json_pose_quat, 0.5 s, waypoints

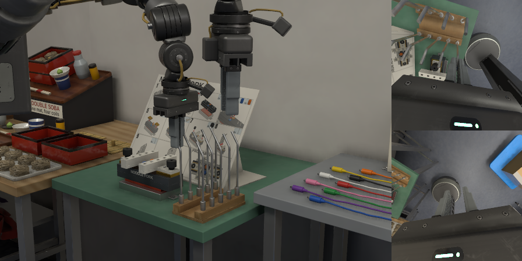R 440 -401 351, 0 0 -100, -17 -99 0, 28. L 475 8 180, 0 0 -100, -87 -50 0, 4. Base. Camera 65 -1295 549, 32 92 -24, 94 -33 0
{"right": {"position": [0.440, -0.401, 0.351], "rotation": [0.001, -0.996, 0.086, 0.003], "gripper": 0.028}, "left": {"position": [0.475, 0.008, 0.180], "rotation": [0.000, -0.865, 0.502, -0.002], "gripper": 0.004}, "base": [0.000, 0.000, 0.000]}

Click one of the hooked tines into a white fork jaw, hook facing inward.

{"right": {"position": [0.440, -0.402, 0.351]}, "left": {"position": [0.475, 0.008, 0.214], "rotation": [0.000, -0.869, 0.495, -0.002], "gripper": 0.000}}
